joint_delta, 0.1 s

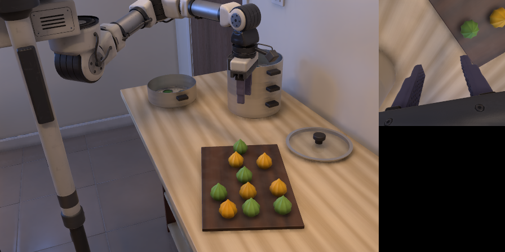R joints -38 101 85 114 78 90 -26, 657 -153 164, 0 0 -100, -77 -64 0, 52. Torso joints 667. Base. Camera 94 -1033 644, 35 80 -48, 90 -43 -6

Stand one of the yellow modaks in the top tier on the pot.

R549487533541527469425500 B500500500
